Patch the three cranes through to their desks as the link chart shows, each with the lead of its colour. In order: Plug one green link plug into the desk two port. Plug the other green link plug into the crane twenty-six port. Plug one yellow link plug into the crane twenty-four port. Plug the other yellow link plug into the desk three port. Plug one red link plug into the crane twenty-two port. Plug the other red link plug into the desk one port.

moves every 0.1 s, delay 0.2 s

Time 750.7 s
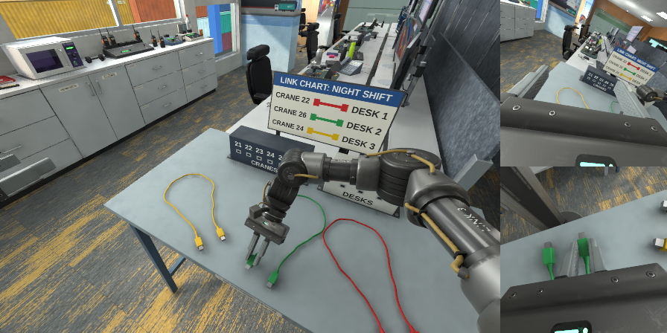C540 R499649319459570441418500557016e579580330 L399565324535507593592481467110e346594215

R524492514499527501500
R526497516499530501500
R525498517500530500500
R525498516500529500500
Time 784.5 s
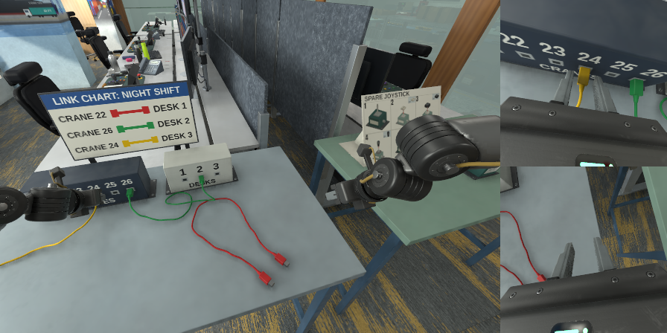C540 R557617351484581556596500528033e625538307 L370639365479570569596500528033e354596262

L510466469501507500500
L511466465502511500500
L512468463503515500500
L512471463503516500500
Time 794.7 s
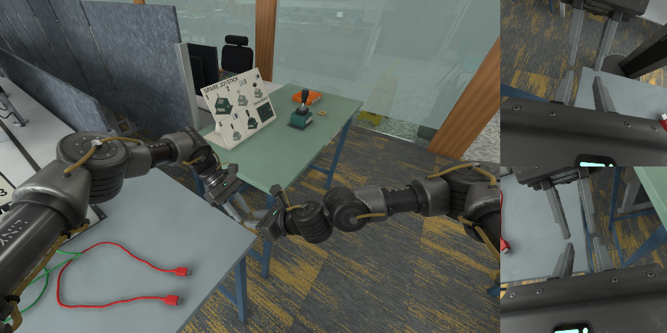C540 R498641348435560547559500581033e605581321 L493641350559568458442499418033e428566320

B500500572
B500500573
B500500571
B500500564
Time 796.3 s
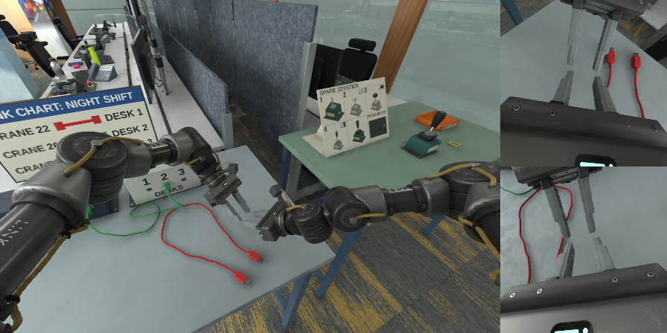C540 R498641348435560547558500581033e606581321 L493641351560568458442500418033e429566320

R512494503500502500500 L487499489500498500500
R521488506499503499500 L476498481500496500500
R531483508499505498500 L467497473500494500500
R539479509499506498500 L460495467500492500500
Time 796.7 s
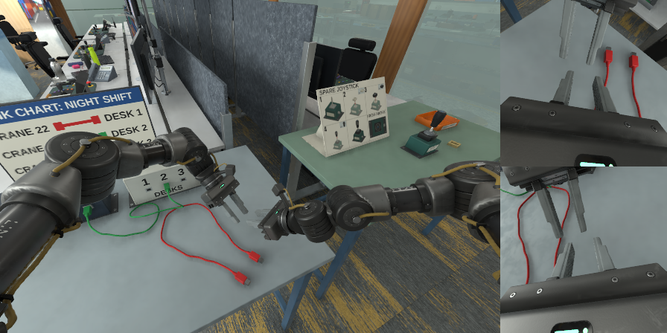C540 R501639349436560548560500580033e610578319 L490641347560568459444500417033e417566318

R543478510499507499500 L459495465500492500500
R544477511499507499500e528472481 L459495465500492500500
R545477512498507499500e527473479 L458496464500492500500
R544477512498507498500e525476478 L457496464500493500500
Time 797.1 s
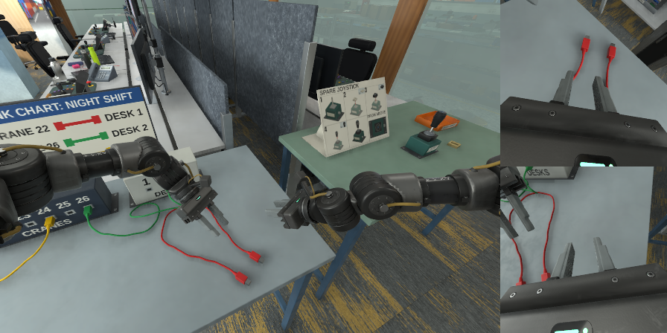C540 R516632353441562552566500575033e620571314 L476639336564568465453500412033e394567311

R544477511499507498500e525478477 L458496465500493500503
R544476511499507498500e523481476 L458496465499492501500
R544478510498507499500e522486475 L459496465499492501500
R541478510498506499500e519485475 L459495465500493500500
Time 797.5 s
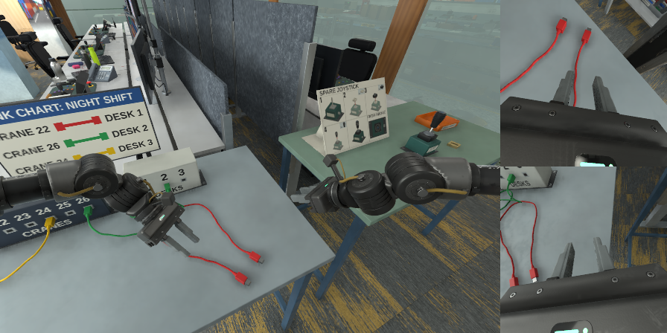C540 R535622358448564556574500568033e631560304 L458638320568569474463501407033e369568294

R538481509499505499500 L457496464500493500500
R526486507499504499500 L458496465500492500500
R516491505499503499500 L457496465499492500500
R507496502 L457497465499493500500
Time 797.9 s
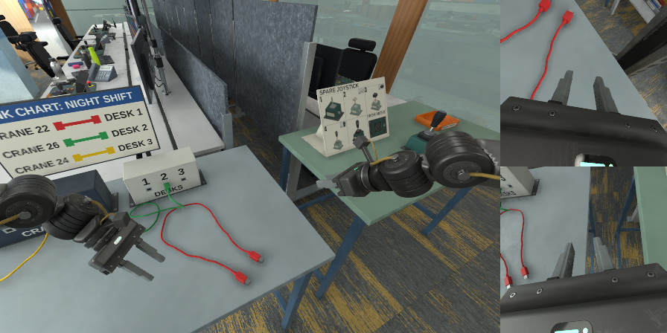C540 R553612362454566559579500561033e640554294 L440636305570570482475500403036e351566272

L458497466500493500500
L459496466500492501500
R500500500 L458496465499492501500
L458497465499493500500
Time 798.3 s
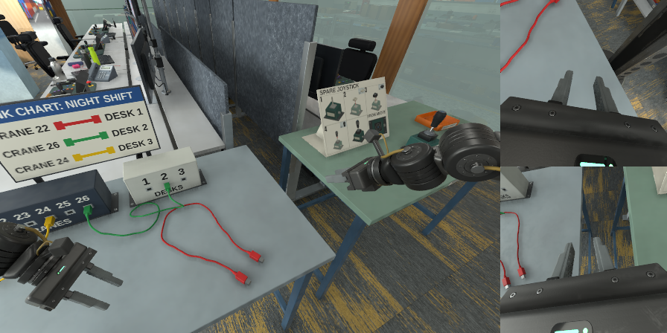C540 R557610364456567560581500559033e642553291 L422634290571570491486501401036e341564245

L458498465500493500500
L458501466500492501500
L458505466500492501500
L458509466499493500500e509498457
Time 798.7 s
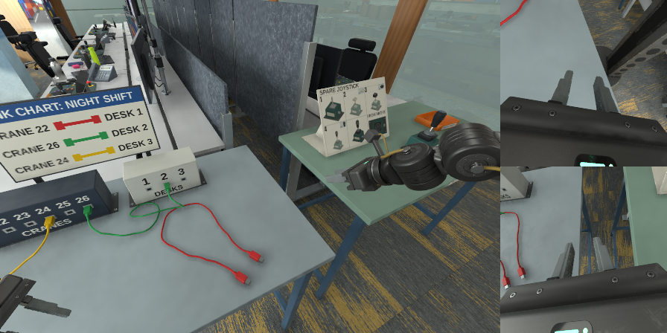C540 R557610364456567560581500559033e641553292 L404633275571570499498500400036e339562217

L461512468499493500500
L469511476500495500500
L479508483500497501500
L484506488499497501500
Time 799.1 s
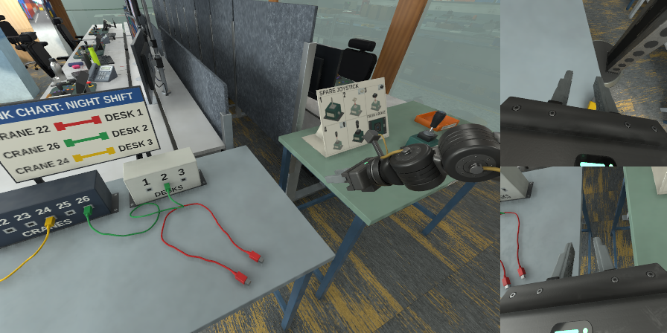C540 R557611364456567560581500559033e641553292 L386636261571570507510500400036e343561198

L485506489499497501500e502493494
L485506488500497500500e501478500
L486505489500498500500e499469507
L489504490e499472511
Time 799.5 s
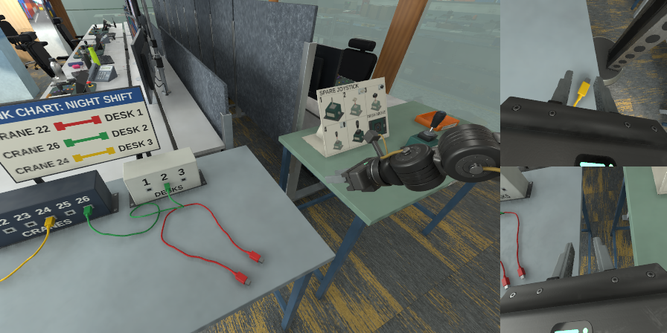C540 R557611364456567560581500559033e641553292 L378639254570571511515500401036e344558193

L494502495500499501500e500483505
hold
hold
hold
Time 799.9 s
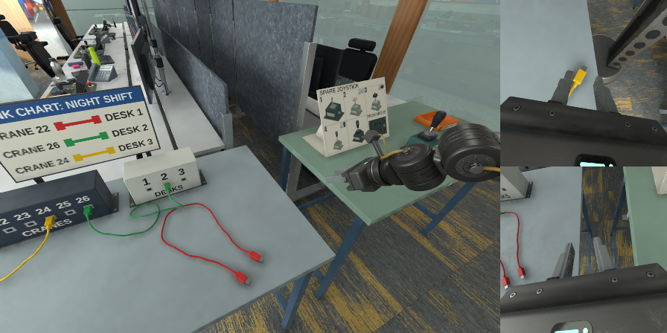C540 R557611364456567560581500559033e641553292 L374641250570571512517500401036e344548195

hold
hold
R500500501
hold
hold
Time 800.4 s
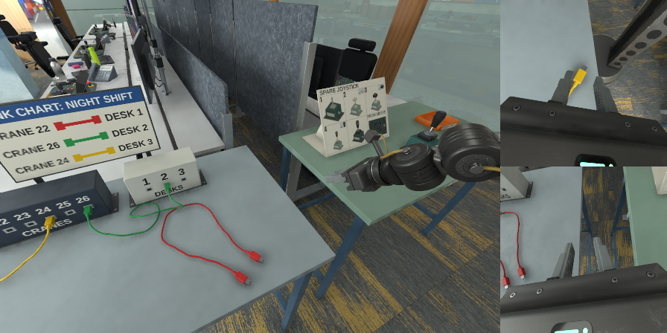C540 R557610364456567560581500559033e641553292 L374641250569571512517500402036e344547195

L502504501
L504509502500500499500
L506516503
L508521504
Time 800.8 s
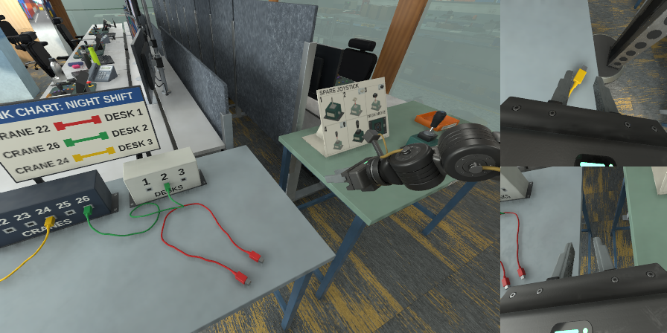C540 R557610364456567560581500559033e641553292 L374641250569571512517500402036e344548196

L509521503
L508518502
R500500500 L506513501
L504508500
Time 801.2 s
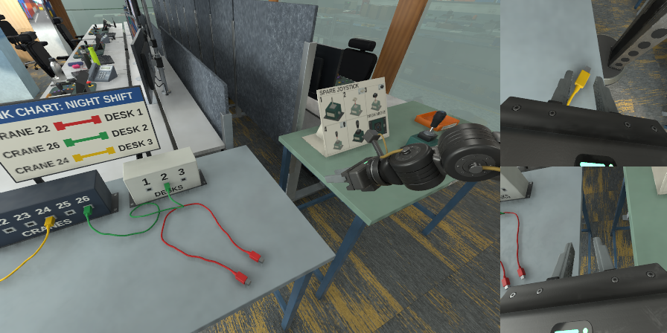C540 R557610364456567560581500559033e641553292 L377649252570570512517500401036e343551200

hold
hold
L500500500
L500500500500500500464
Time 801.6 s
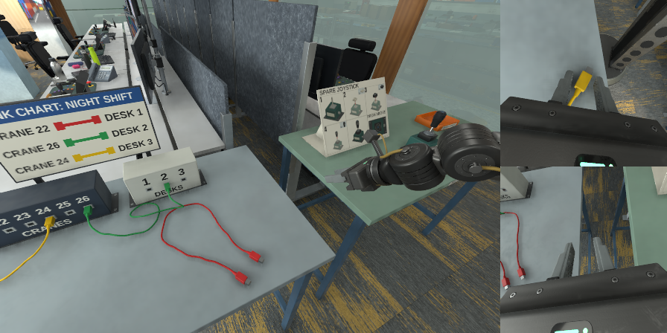C540 R557610364456567560581500559033e641553292 L379653252570570512517500402036e342553202

hold
hold
hold
hold
hold
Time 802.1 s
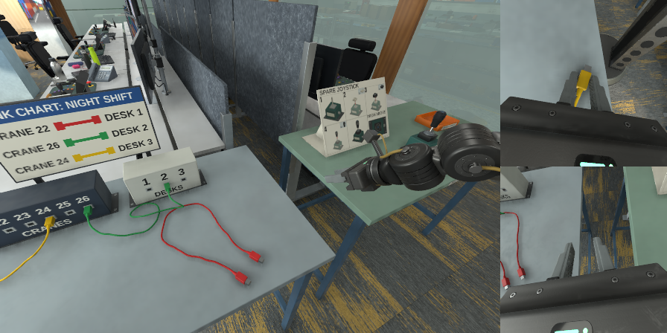C540 R557611364456567560581500559033e641553292 L379653252570570512517500402018e342553202

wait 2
L500493500
L501485502500499500500
L505475509500496500500
L511468518500493500500
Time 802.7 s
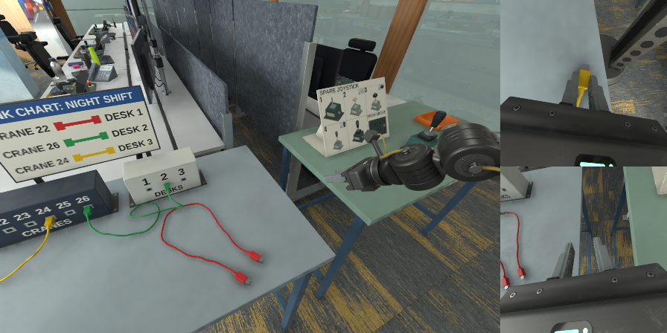C540 R557611364456567560581500559033e641553292 L379652252570570512517500402017e342553202

L518470531500488500500e505500485
L523477541500483499500e502506490
L525482546501482499500
L524483547501481500500
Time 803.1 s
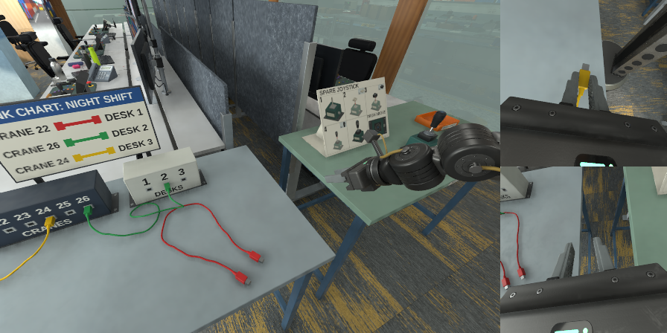C540 R557610364456567560581500559033e641553292 L383641260568571520528500404017e344550196

L525484548500481500500
L525486547500481500500
L524489546501481500500
L524491547501481500500
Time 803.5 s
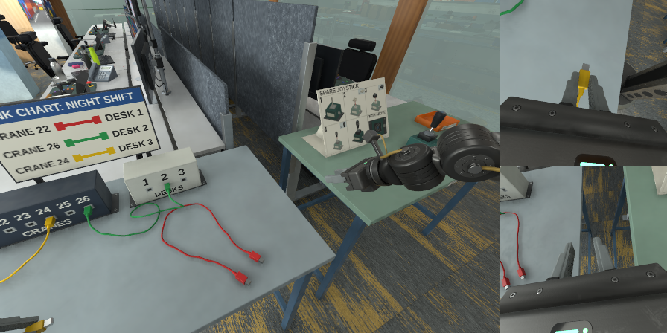C540 R557611364456567560581500559033e641553292 L395633282559571539555499417017e342555201

L524494546501481500500
L524497546500481500500
L524499546500481500500
L524501546500481500500
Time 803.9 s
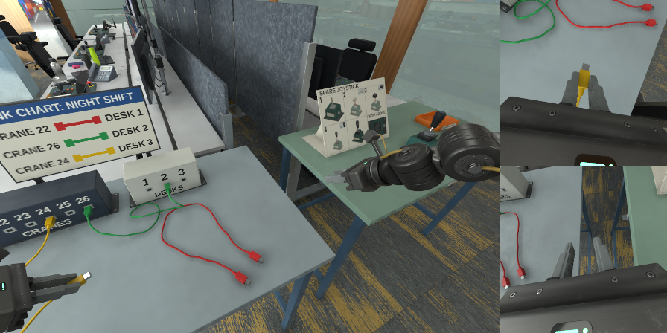C540 R557611364456567560581500559033e641553292 L404630300548571552574500433017e340559213

L524501546501481500500
L523502545500481501500e514514577
L523502545500481501500e524508583
L523502545500481501500e533501586
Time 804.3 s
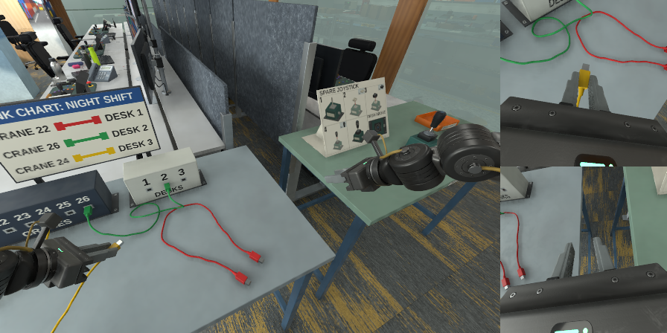C540 R557611364456567560581500559033e641553292 L414630319532570564590499456017e340568239

L523503545500481501500
L524502545500481501500
L523501544500481501500
L523501544500481501500e568475569
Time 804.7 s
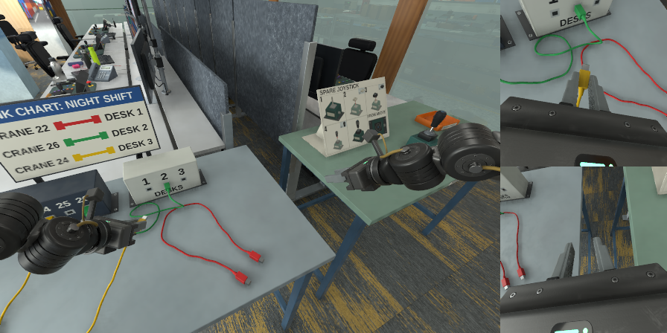C540 R557610364456567560581500559033e641553292 L425630341511570570599499485017e359568283

L523502544499480501500e575467561
L522502544499480501500e577464550
L521503543500481501500e578467540
L518505542500481501500e572479529
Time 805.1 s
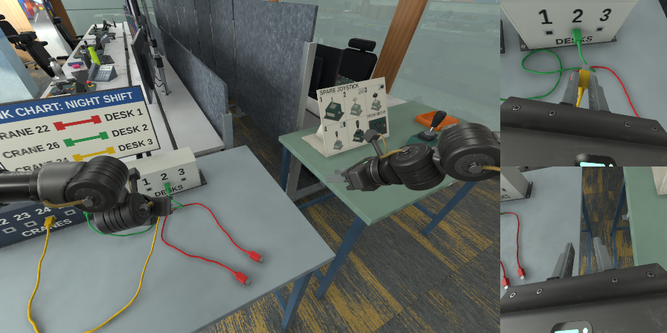C540 R557610364456567560581500559033e641553292 L433631357494570571600499509017e380560303

L510513540500483501500e554501518
L502521535500486501500
L496521524499491500500
L494516514500495500500
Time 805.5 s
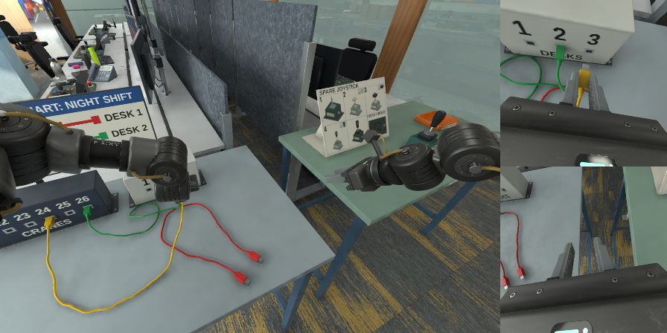C540 R557611364456567560581500559033e641553292 L440633376475570567593500536017e407552316

L496508505500498500500
hold
hold
L499501500
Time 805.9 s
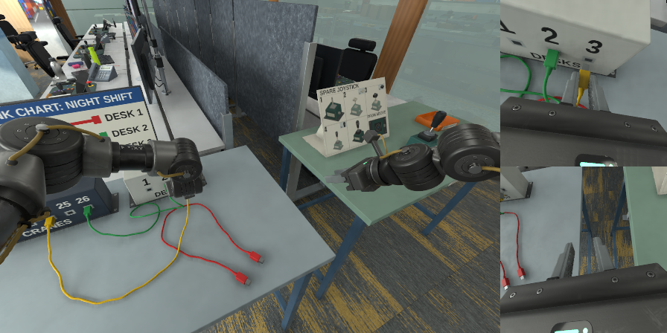C540 R557611364456567560581500559033e641553292 L440640383469570564590500544017e414558318

hold
L500501502
L501501503
L500500505
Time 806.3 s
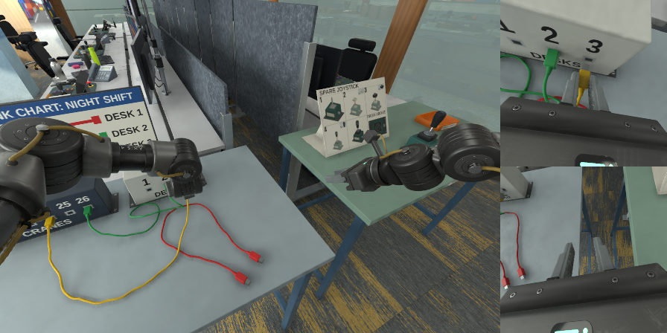C540 R557611364456567560581500559033e641553292 L439640383469570564590500544017e413558318

L498500506
L497500507
L496500507
L496499507
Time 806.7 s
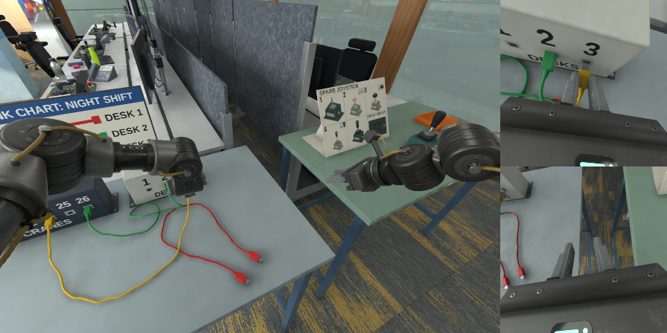C540 R557611364456567560581500559033e641553292 L439640385469570564590500544017e414559318

L495500508
L494500510
L495500510
L495500510501500501500
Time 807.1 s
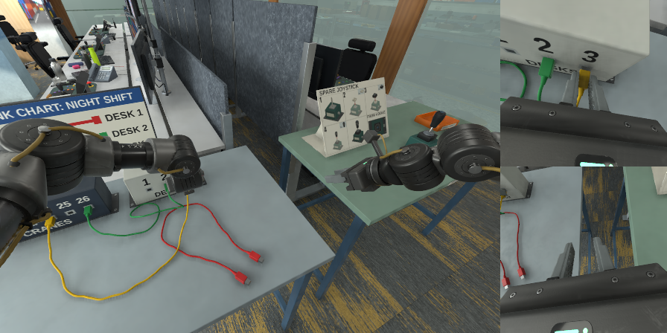C540 R557611364456567560581500559033e641553292 L438640388469571563590500544017e413559318

L496500507
L498500502
L499500499
L500500498
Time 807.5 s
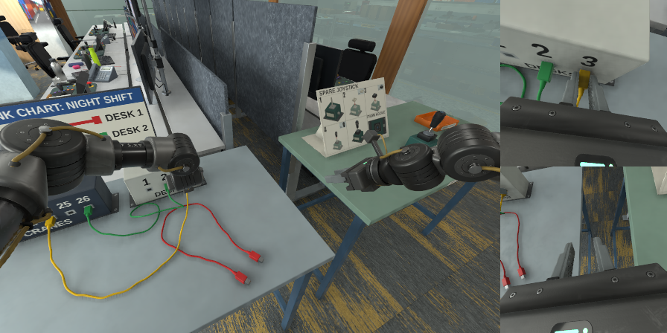C540 R557611364456567560581500559033e641553292 L437640389469571563590501544017e414559319

hold
hold
L500500499500500500516
hold
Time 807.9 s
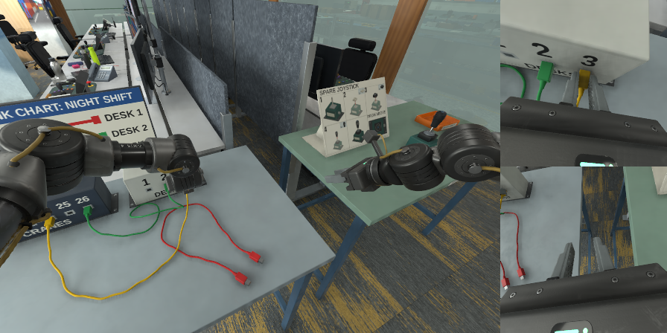C540 R557611364456567560581500559033e641553292 L438640388469570564590500544017e414559318

hold
hold
hold
hold
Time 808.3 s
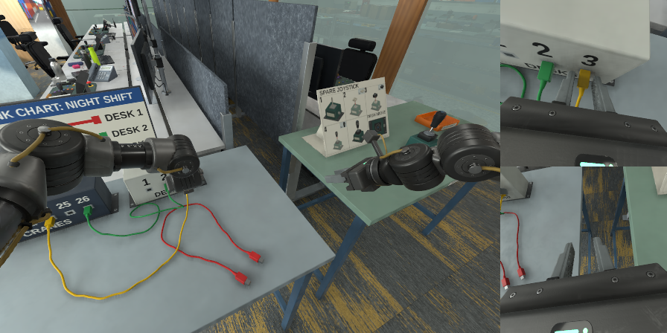C540 R557611364456567560581500559033e641553292 L438640388469570564590500544033e414559318

L502495496
L504488491
L508478484500502500500
L513472478499505500500
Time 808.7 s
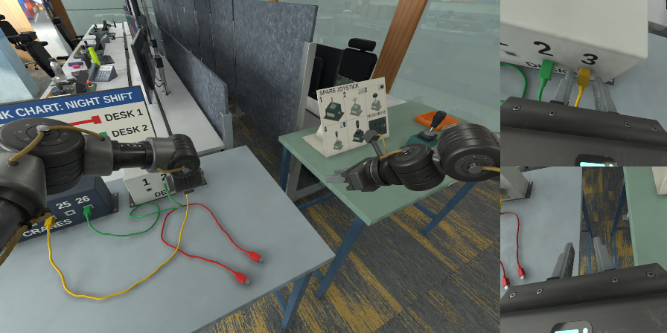C540 R557611364456567560581500559033e641553292 L438639387469570564590500544033e414558318

L518477477497514499500
L523485478496523499500
L524492480495527499500e470486489
L523496481495528499500e471490489
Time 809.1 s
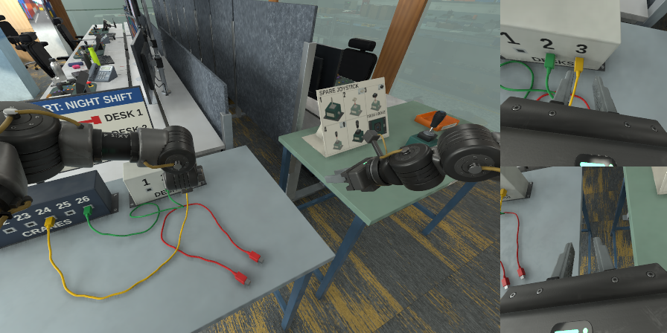C540 R557611364456567560581500559033e641553292 L446629377482572567597500525033e406549316

L524496481495529500500
L524497481495529500500
L524497481495529500500
L523497481496529500500
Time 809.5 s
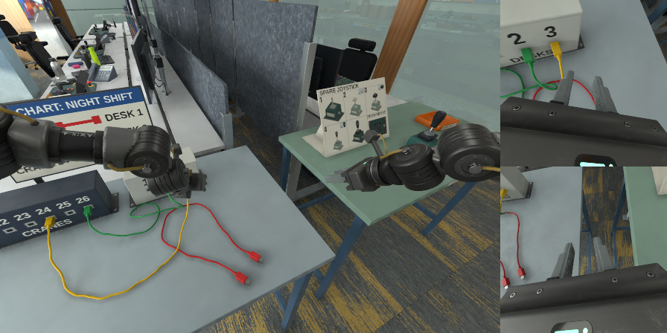C540 R557611364456567560581500559033e641553292 L455627370506577564599501490033e398547312

L523498480497529501500
L523499479497529501500
L523500480498529500500
L522500480499530499500e492503496
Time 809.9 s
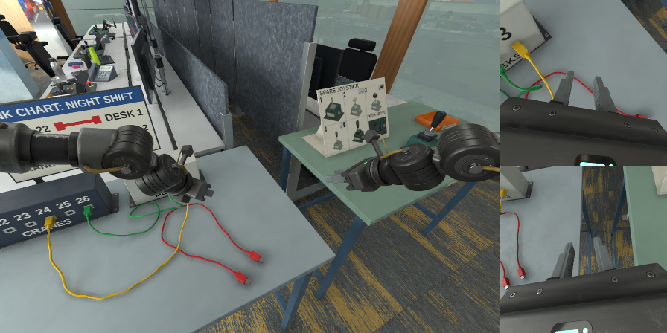C540 R557611364456567560581500559033e641553292 L465626362529580552587501450033e390547309

L522502479501529499500
L522504479502529498500
L522506479502529495500
L521507480502528493500
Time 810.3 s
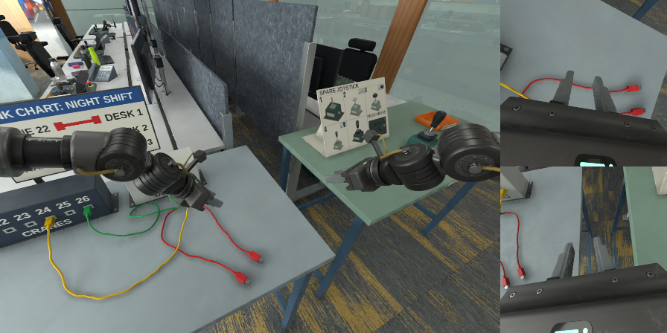C540 R557611364456567560581500559033e641553292 L474627353548580535558501419033e387548307

L520509480502528492500
L520510479502528492500
L521511478501527493500
L520512478500527494500e517509510
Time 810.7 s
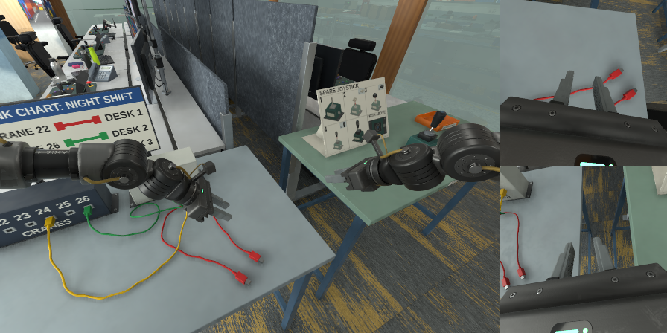C540 R557611364456567560581500559033e641553292 L483630345566574513520500402033e386555307

L519514478499528496500
L518515478499528497500
L516515478499527498500
L514514480500524499500
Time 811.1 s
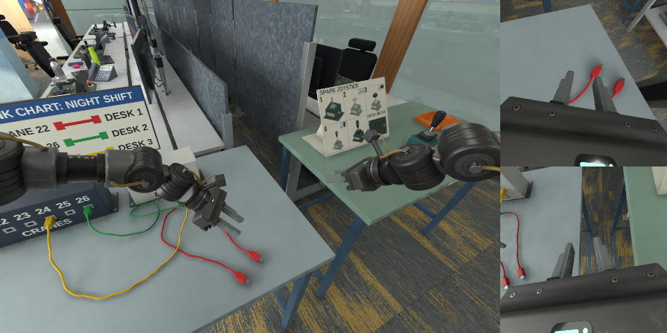C540 R557610364456567560581500559033e641553292 L492635335571569485479500402033e393559311

L510510486500518500500
L506506491500511501500
L502502496500505500500
hold
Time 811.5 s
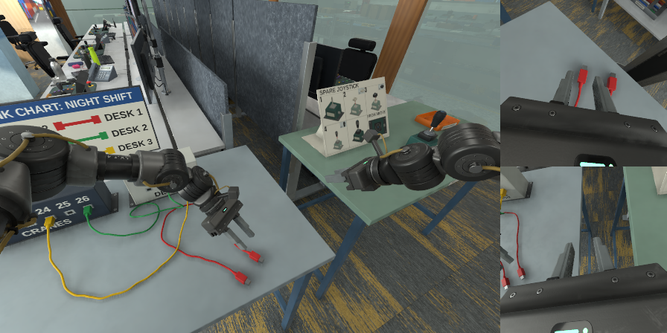C540 R557610364456567560581500559033e641553292 L497641328564568463450500414033e406561316

hold
L500500500
L501501500
L502504499
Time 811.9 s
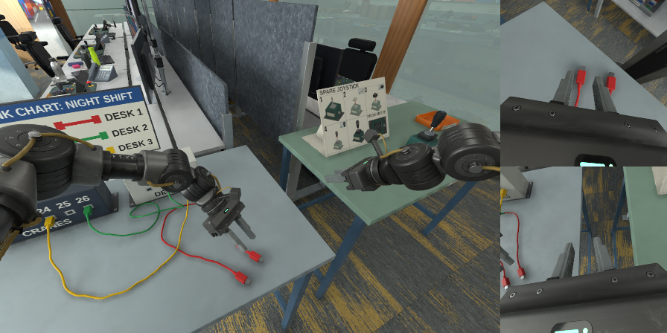C540 R557610364456567560581500559033e641553292 L498641327563567461447500415033e409561317

L503508498500500501500
L505515496
L507520495
L508521495
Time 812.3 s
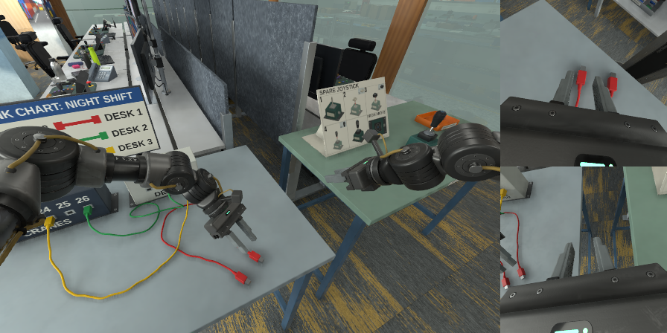C540 R557610364456567560581500559033e641553292 L499643327562568461447500415033e410562317

L507518496
L505513496
L503508497
hold
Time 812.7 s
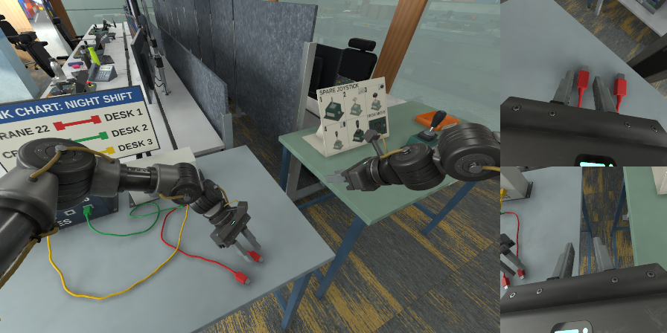C540 R557610364456567560581500559033e641553292 L502652325562568461447500415033e413568318

hold
L500500500500500500467
hold
hold
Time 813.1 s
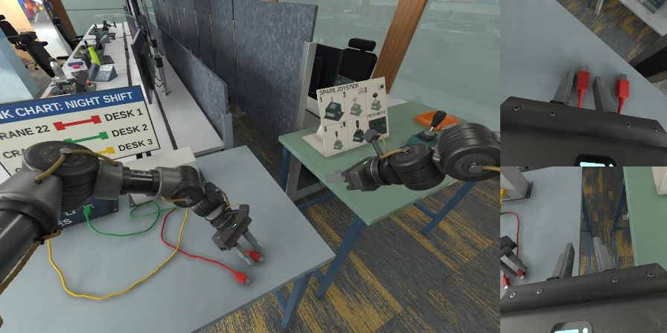C540 R557610364456567560581500559033e641553292 L502653324562568461447500415033e414569318

hold
hold
hold
L500493500
L498484500500499500500
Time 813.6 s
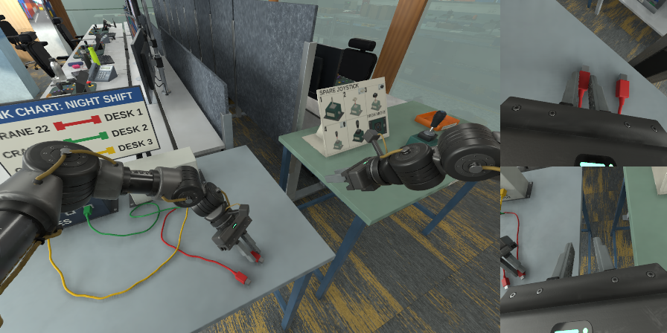C540 R557610364456567560581500559033e641553292 L502653324562568461447500415017e414569318

L488473500500495500500
L477467500500490500500
L462471500500484500500
L452479501499480500500
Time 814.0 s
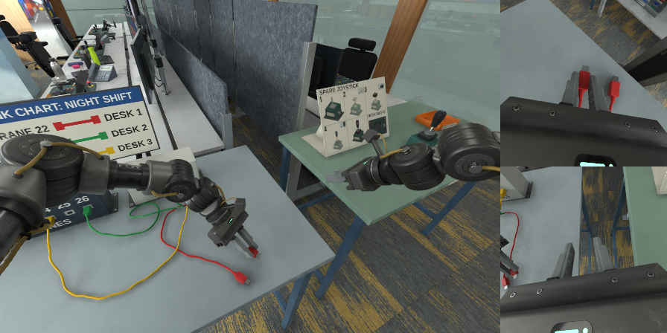C540 R557611364456567560581500559033e641553292 L497643324565568466454500411017e404563315

Re500500499 L447484501499477499500e435491467
L448485501500477499500e439491462
L448485501500477500500
L446486501500477501500
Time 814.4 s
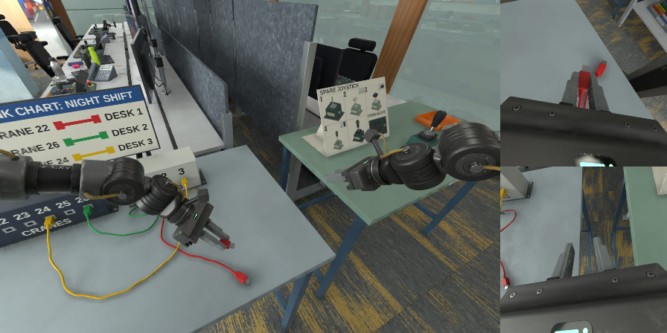C540 R557610364456567560581500559033e641553292 L477635325573568489485500401017e378558302

L446489500500478500500
L445491502500477500500
L445493502500477500500
L445496501500477500500e467498447
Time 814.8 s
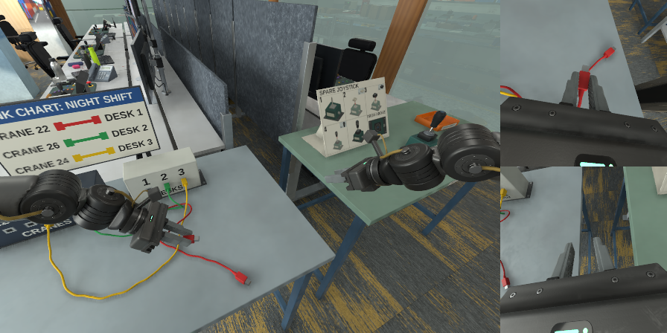C540 R557611364456567560581500559033e641553292 L456631325573568511515500401017e361558286

L443498501500476500500
L442500501500476500500
L441501500500476501500
L442501500500476501500
